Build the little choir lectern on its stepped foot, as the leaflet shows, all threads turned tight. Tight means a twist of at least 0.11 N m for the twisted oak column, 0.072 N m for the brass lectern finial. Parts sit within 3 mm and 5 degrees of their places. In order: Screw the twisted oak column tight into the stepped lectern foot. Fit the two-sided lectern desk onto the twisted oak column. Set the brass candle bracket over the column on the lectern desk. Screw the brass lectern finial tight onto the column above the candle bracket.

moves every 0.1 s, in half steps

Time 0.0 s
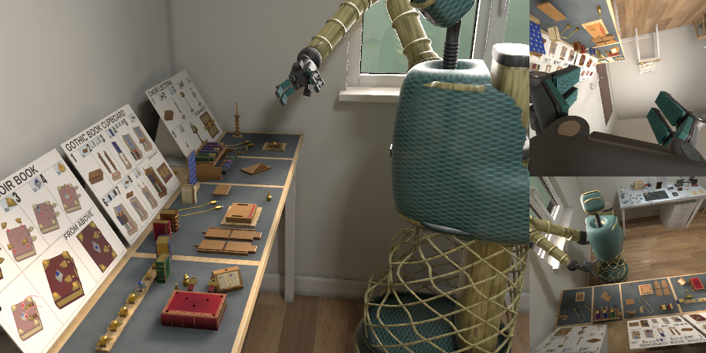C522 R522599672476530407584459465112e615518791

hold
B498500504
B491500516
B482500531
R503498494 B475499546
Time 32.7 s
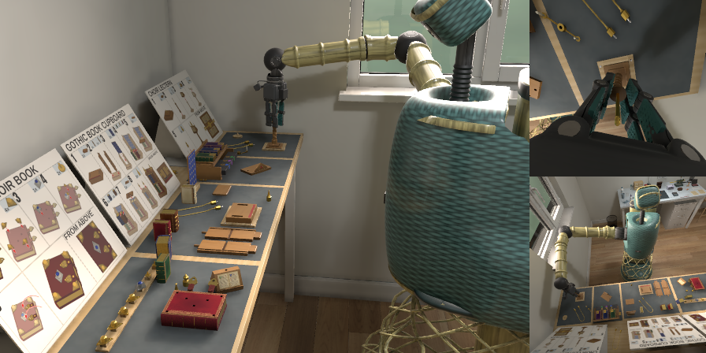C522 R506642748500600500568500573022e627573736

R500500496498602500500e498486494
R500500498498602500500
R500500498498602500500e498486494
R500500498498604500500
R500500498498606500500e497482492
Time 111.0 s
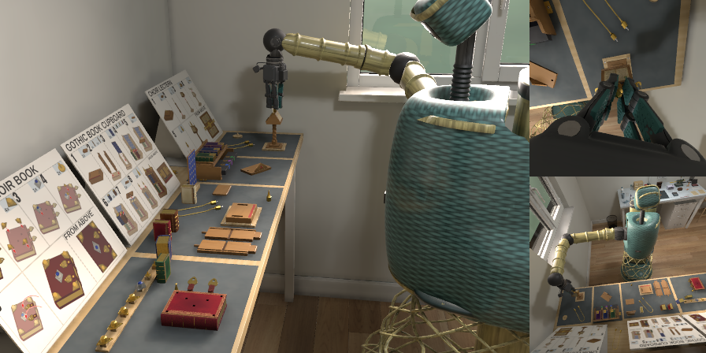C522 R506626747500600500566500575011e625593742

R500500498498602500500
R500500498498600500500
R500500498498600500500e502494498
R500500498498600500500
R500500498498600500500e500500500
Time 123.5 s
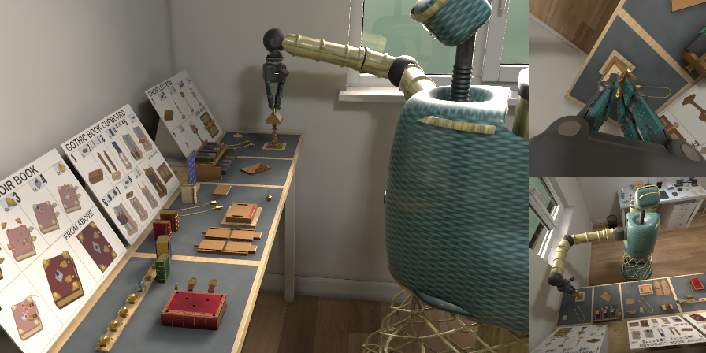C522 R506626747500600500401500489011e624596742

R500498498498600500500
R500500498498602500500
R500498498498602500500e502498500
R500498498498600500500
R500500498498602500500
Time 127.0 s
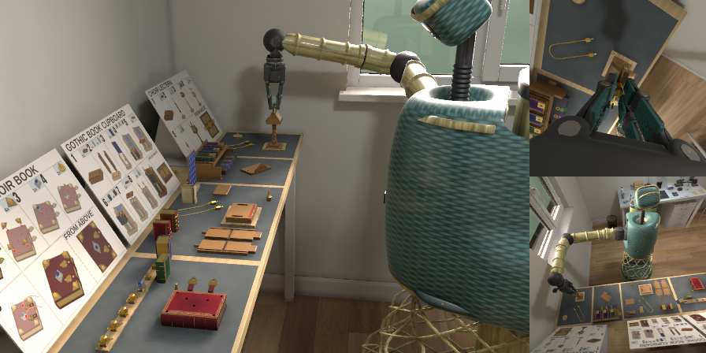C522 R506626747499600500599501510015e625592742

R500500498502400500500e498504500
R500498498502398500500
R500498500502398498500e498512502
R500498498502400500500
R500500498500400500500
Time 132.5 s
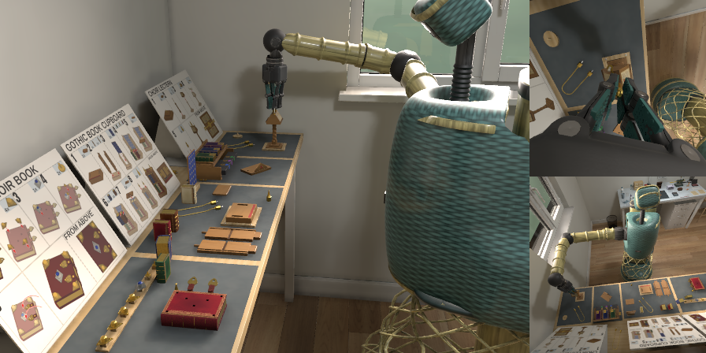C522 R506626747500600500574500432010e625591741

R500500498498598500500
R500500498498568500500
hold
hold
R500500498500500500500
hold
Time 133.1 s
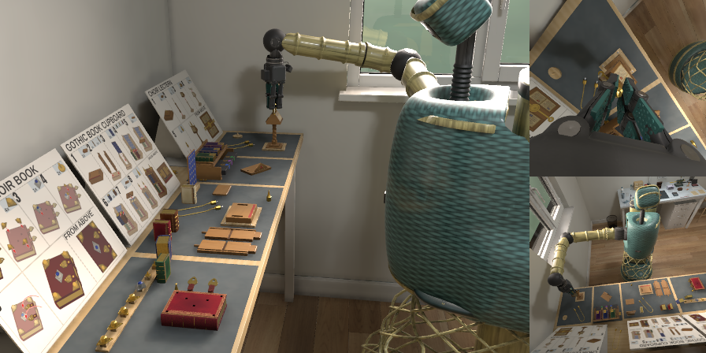C522 R506626747500600500542500409010e625590741

R500500498500498500510
R500500500500466500504e498510502
R500500500500426500500
R500498498500404500500
R500498498502400500500e498506500
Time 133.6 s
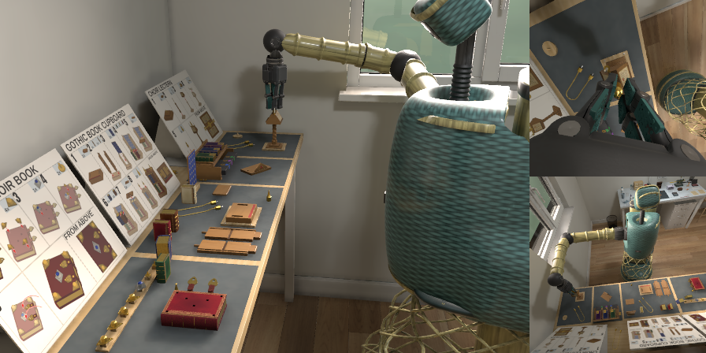C522 R506626747500600500577500437015e625590741

R500498498502400500500
R500500500502400500500e498510502
R500498498502400500500
R500500498502398500500
R500498498500398500500e498508502
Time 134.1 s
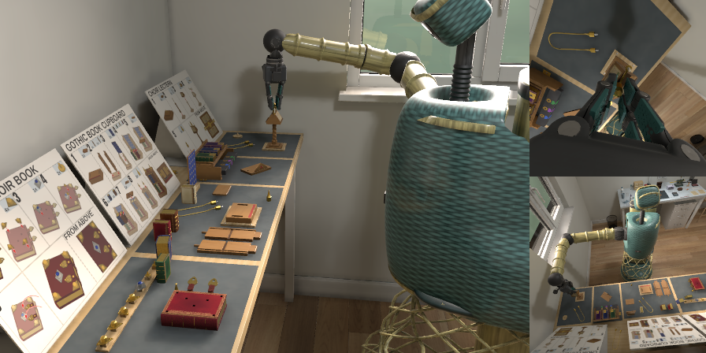C522 R506626747500600500597500526015e625592742

R500498498500400500500
R500500498502400500500
R500498498502400500500e498506500
R500496498502400500500
R500498500502400500500
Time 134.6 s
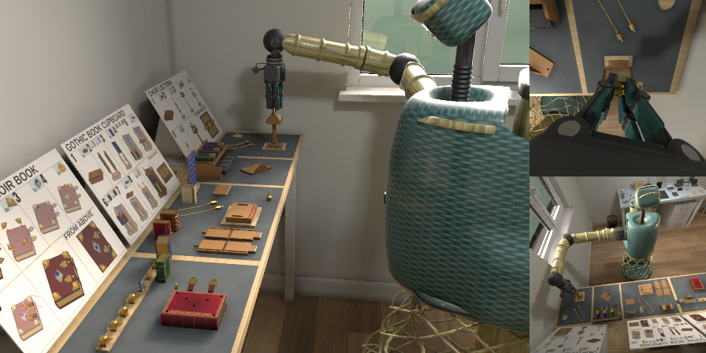C522 R506626747500600500536500593015e625594742

R500498498502400500500e500508502
R500498496502398500500
R500502498502400500500
R500500500502400500500e496504500
R500498498500400500500
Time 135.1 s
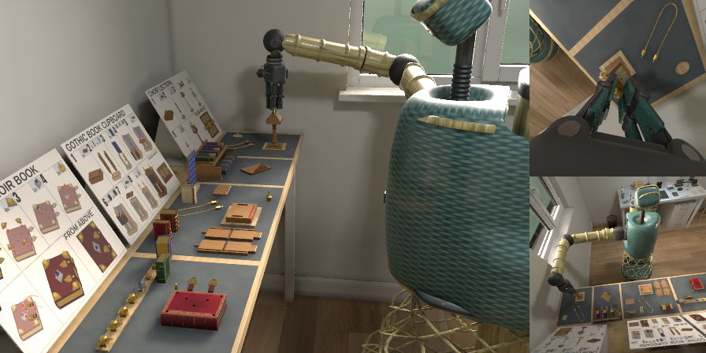C522 R506626747500600500445500584015e624595742

R500498498500400500500e496504500
R500498498502400500500
R500498498502400500500e500510502
R500498498502398500500
R500500500502398500500
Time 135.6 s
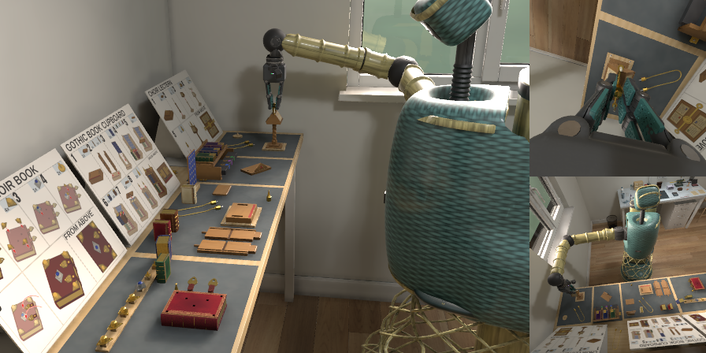C522 R506626747500600500400500505015e624596742

R500500498502400500500e500504500
R500498498500400500500
R500500498500400500500
R500498498502400500500e502508502
R500498498502400500500
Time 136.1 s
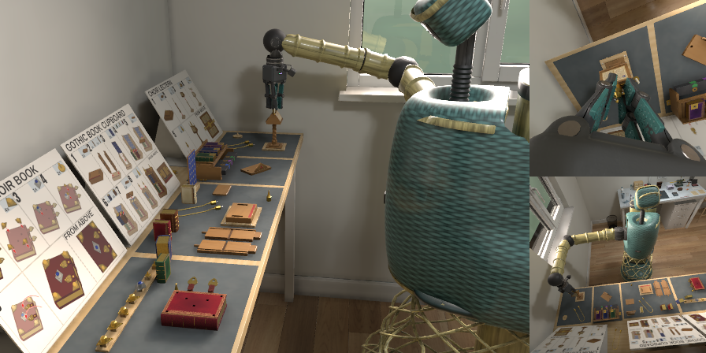C522 R506626747500600500437500422015e624597742

R500500500500418500500
R500498500500458500500
R500498498
hold
hold
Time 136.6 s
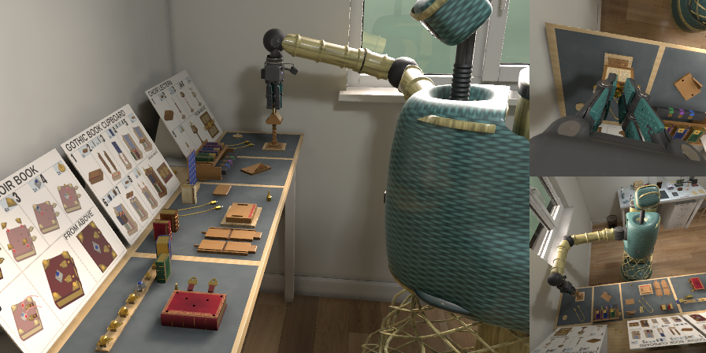C522 R506626747500600500470500405015e624597742

R500500498500544500485e500504500
R500498498500586500500
R500498498498602500500
R500498498498604500500e502498500
R500498498500606500500
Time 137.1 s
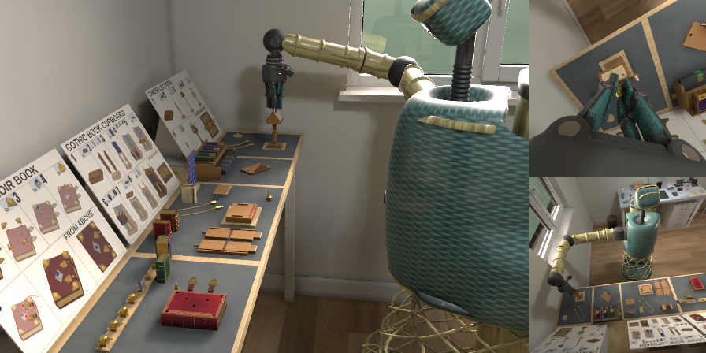C522 R506626747500600500416500446011e624597742

R500498498500606500500e500500500
R500498498498604500500
R500498498498604500500
R500498498498604500500e502498500
R500498498498606500500
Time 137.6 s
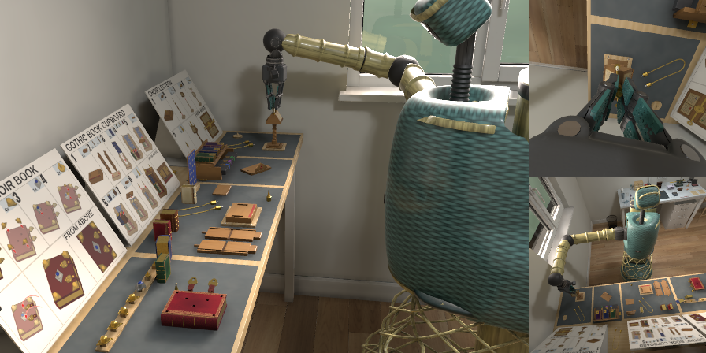C522 R506626747500600500409500541010e624596742

R500500498498606500500
R500498498498604500500e502498500
R500498496498604500500
R500500498498604500500
R500498498498604500500e498494498
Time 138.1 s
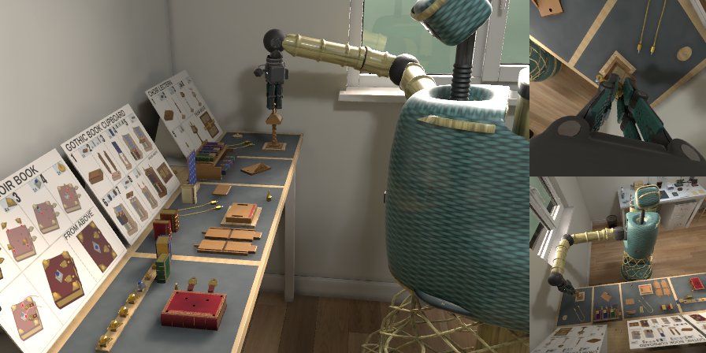C522 R506626747499600500483500599010e625594742

R500498498498606498500
R500498498498600498500e500500500
R500498498498582500500
R500498498498566500500
R500498498498560500500
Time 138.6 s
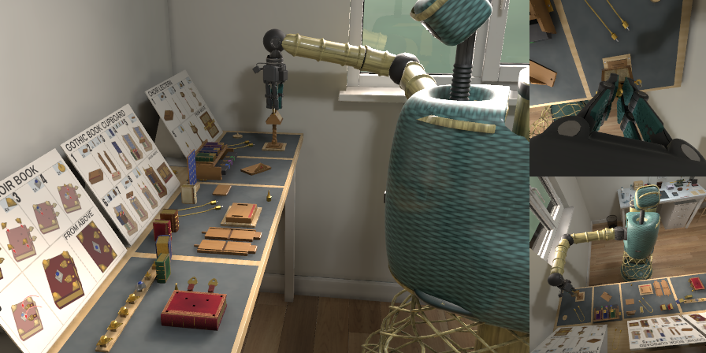C522 R506626747500600500561500579010e625593742

R500498498500556500500
R500498498500540500500e500504500
R500498498500526500500
R500500498500520500500
R500498498500494500500
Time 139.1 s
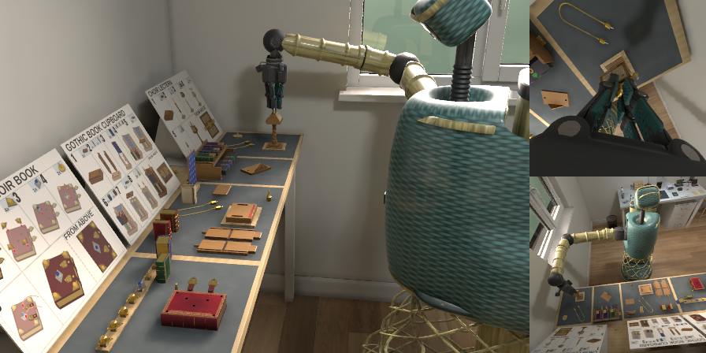C522 R506626747500600500585500553010e625593742

hold
hold
hold
hold
R500500498502464500500
R500498498502426500500e498508502
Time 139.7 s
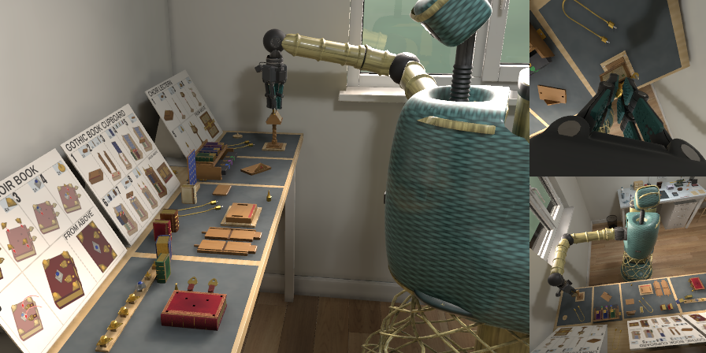C522 R506626747500600500575500566010e625593742

R500498498502412500500
R500498500500412500500
R500498500502412500500
R500498498502418500500e498506500
R500498498502448500500
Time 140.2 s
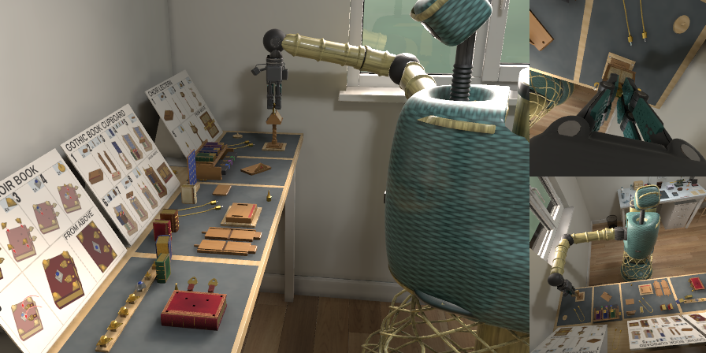C522 R506626747500600500504500600010e624594742

hold
hold
R500498498500500500500
hold
R500498498500500500540
R500498498500500500540
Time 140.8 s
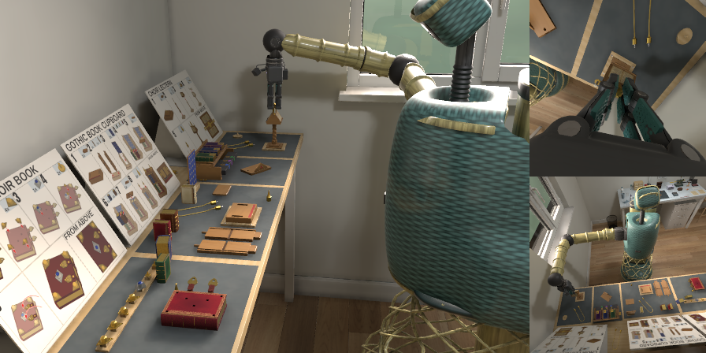C522 R506626747500600500496500600011e624594742

R500498498500500500540
R500500498500500500538
hold
hold
hold
hold
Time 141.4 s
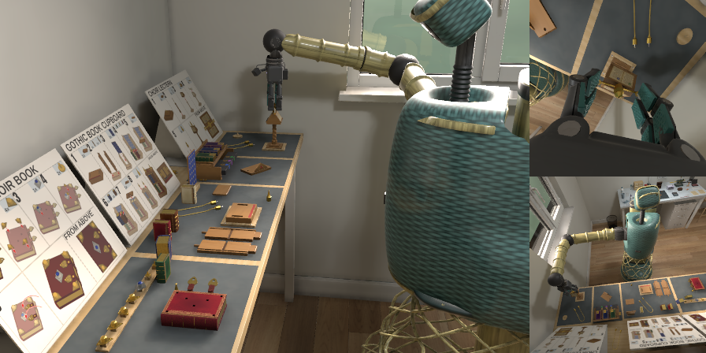C522 R506626747500600500496500600065e624594742

R500498500500518500500
R500498500500534500500
R500498500500534500500
R500498500500526500500
R500498500500516500500
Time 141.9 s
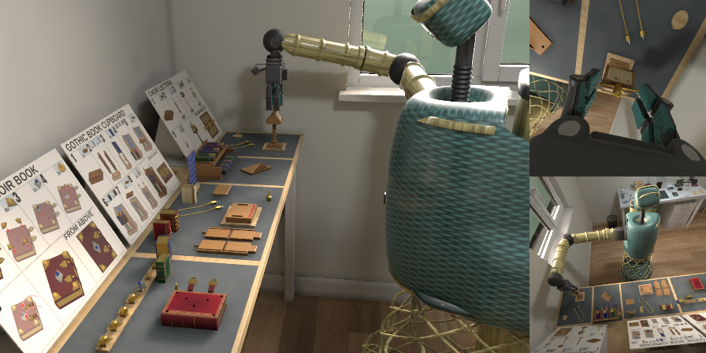C522 R506626748500600500519500598065e624594742

hold
hold
R500498498500492500500
R500498498500484500500
hold
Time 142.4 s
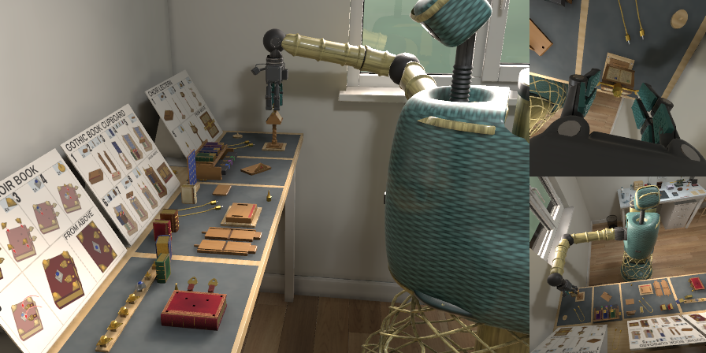C522 R506626748500600500516500599065e624593742

hold
hold
R500500498502498500460
R500500498502498500460
R500498498500500500460
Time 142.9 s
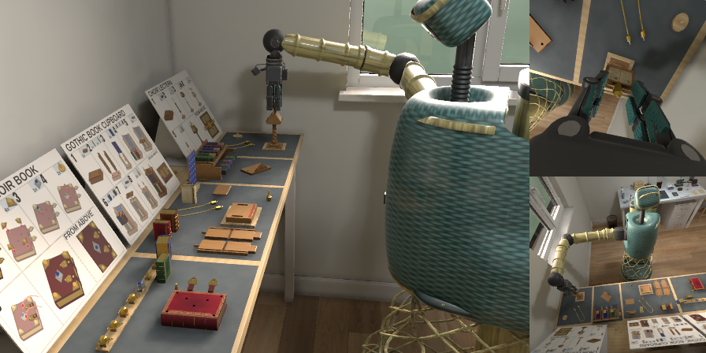C522 R506626748500600500514499599030e624593742

R500498498500500500460e500508502
R500498498500500500477
hold
hold
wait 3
R500500500500528500500
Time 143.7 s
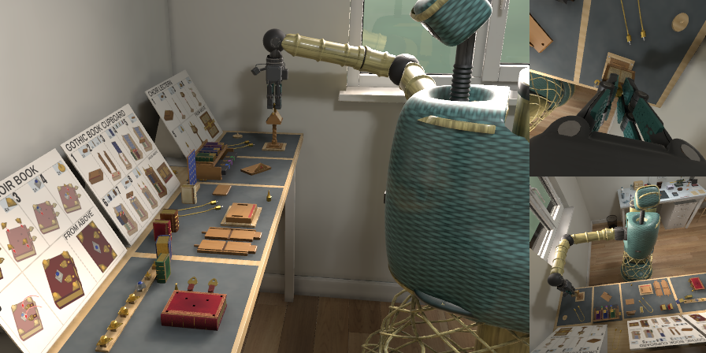C522 R506626747500600500514500599011e624594742

R500500498500556500500
R500500498500566500500
R500500498500566500500e502502500
R500500500498564502500
R500500500498562502500
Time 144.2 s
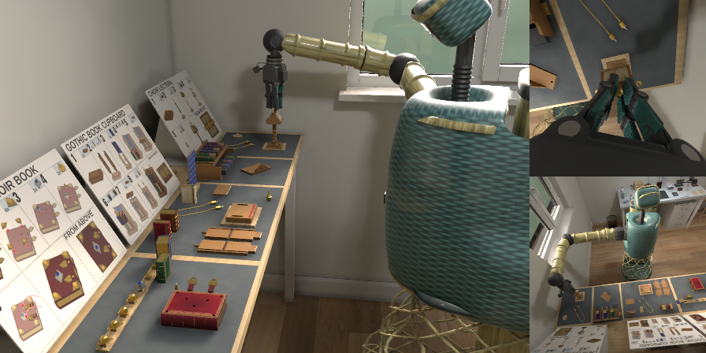C522 R506626748500600500565500576011e625593742

R500500498498562500500
R500500498500558500500e500500500
R500500498500544500500
R500500498500530500500
R500500498500486500500
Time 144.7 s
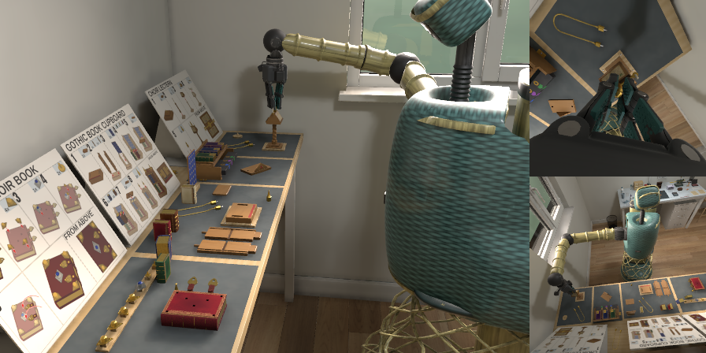C522 R506626748500600500591500542011e625593742

hold
hold
hold
hold
R500500500500544500500
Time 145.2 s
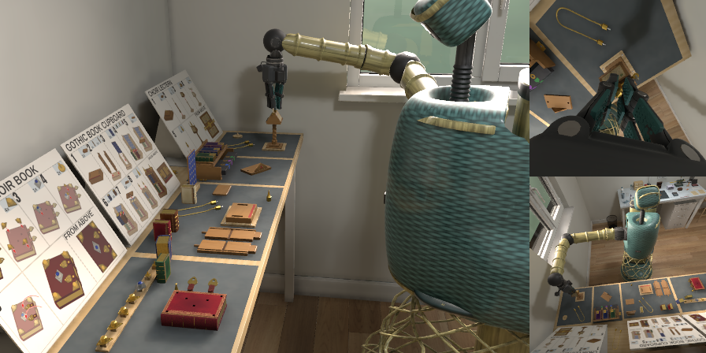C522 R506626747500600500589500546011e625593742

R500500500500582500500e500498500
R500500498500564500500
hold
hold
R500500498500502500500
hold
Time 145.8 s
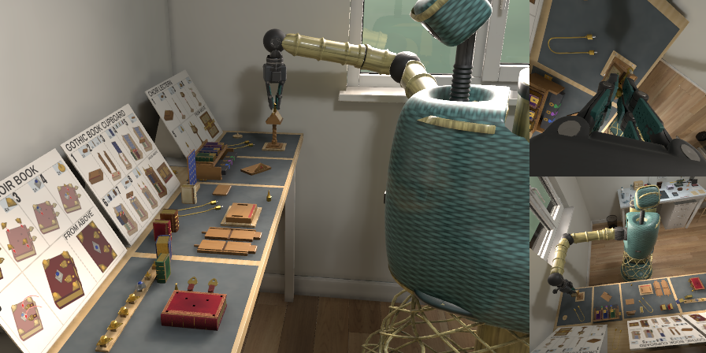C522 R506626747500600501599500510011e625592742

hold
R500500500500544500500
R500500500498582500500e500500500
R500500498498564500500
R500500498500526500500
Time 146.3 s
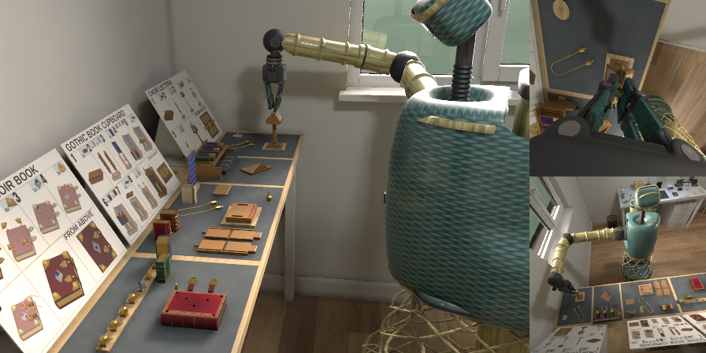C522 R506626748500600500596500472011e625592741

hold
hold
R500500500500526500500
R500500500500548500500
R500500500500536500500
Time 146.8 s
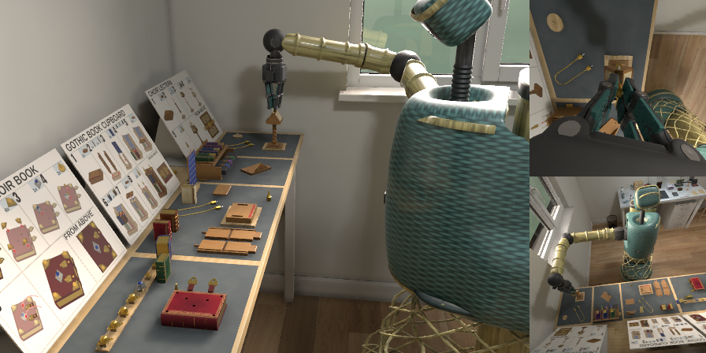C522 R506626748500600500589500454011e625591741

R500500498500514500500
hold
hold
R498500500500502500510
R500500500500502500504
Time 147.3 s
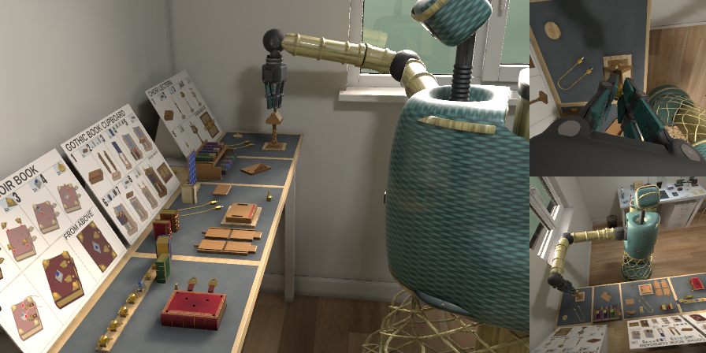C522 R506626748500600500586500450016e625591741

hold
R500498498
hold
hold
hold
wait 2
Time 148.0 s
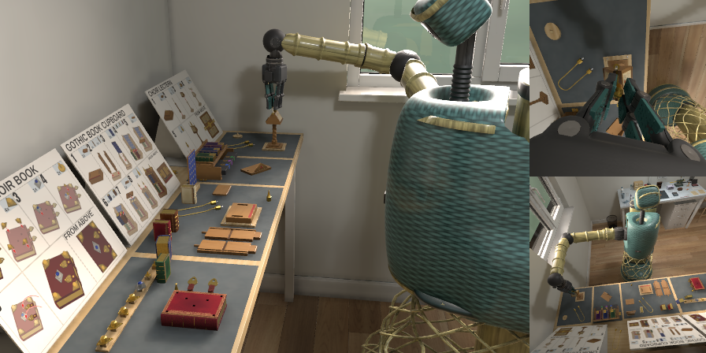C522 R506626748500600500586500449015e625591741

R500492498
R500484498
R500476498
R500470498
R500466498e494496498
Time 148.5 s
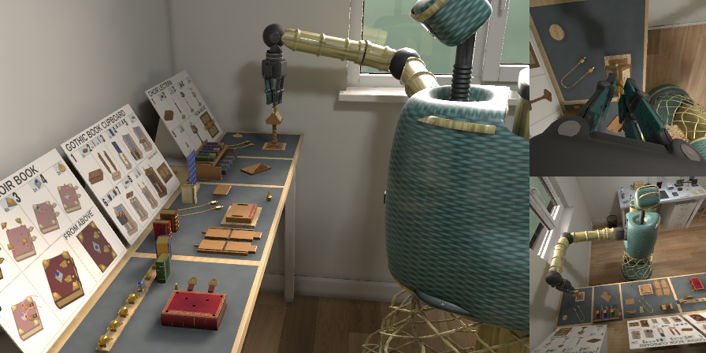C522 R506620748500600500586500449015e624589741

R500466498
R500474500
R500480500
R500490498
hold
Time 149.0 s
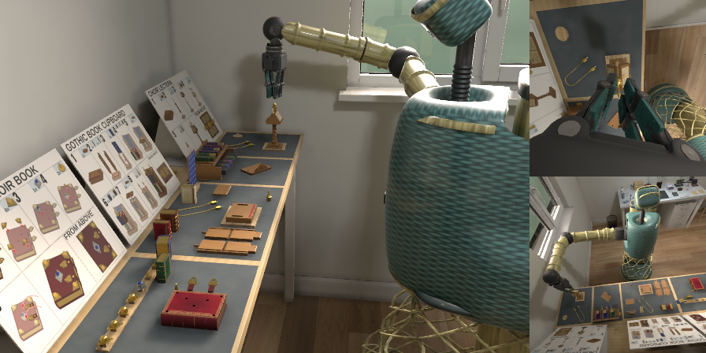C522 R506615748500600500586500449015e623588740

hold
hold
R505492492504500504540
R513482483509500507540
R522472476513500513540
R528466470517500517540
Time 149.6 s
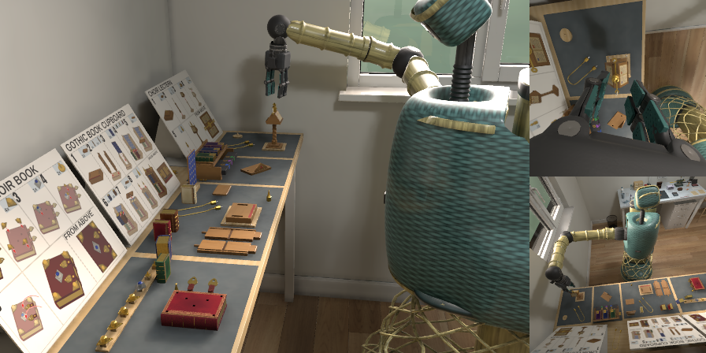C522 R508612745495600506586508449049e628588741

R533462463520500520540
R535458461520500520535
R531462465517500517500
R522472474515500513500
R515482483511500509500
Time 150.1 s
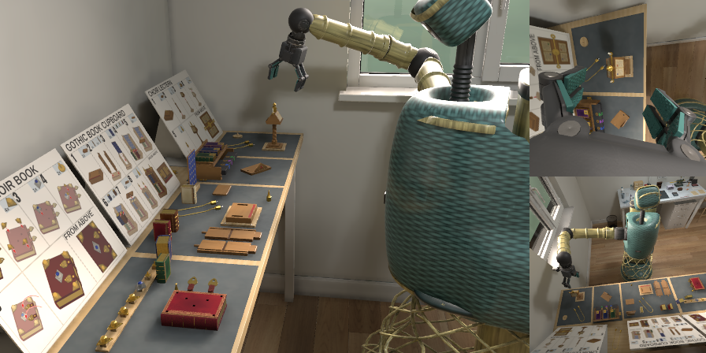C522 R516603736479595524583531453100e642589740

R509488487504500506500
R505492494
R502498498500500500500
hold
hold
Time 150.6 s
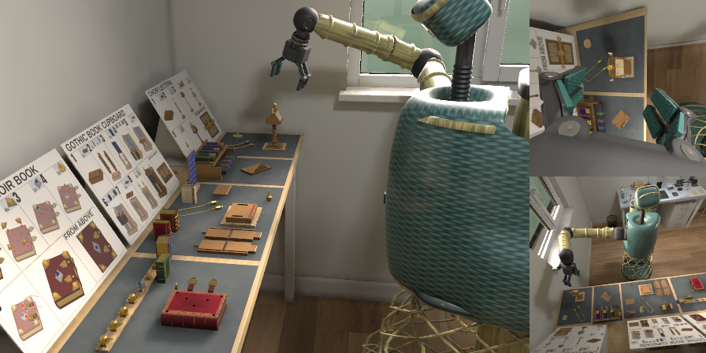C522 R518602735476594526582534453100e644589740

hold
hold
hold
hold
hold
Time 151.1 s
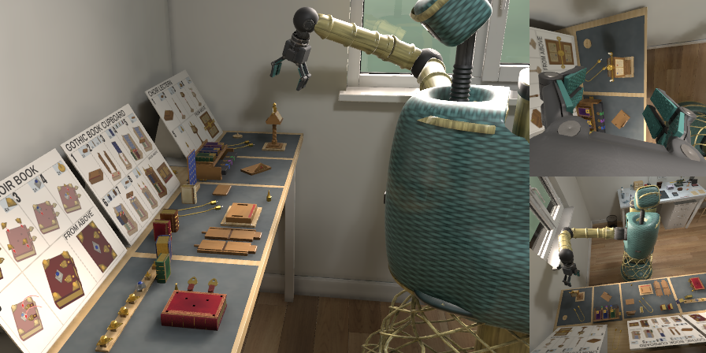C522 R518602735476594526582534453100e644589740

hold
hold
hold
hold
hold
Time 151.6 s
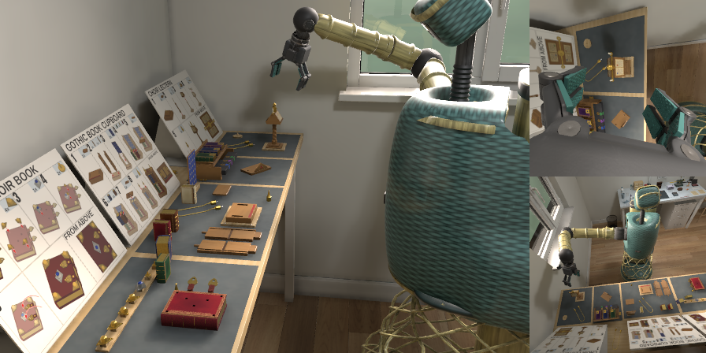C522 R518602735476594526582534453100e644589740

done
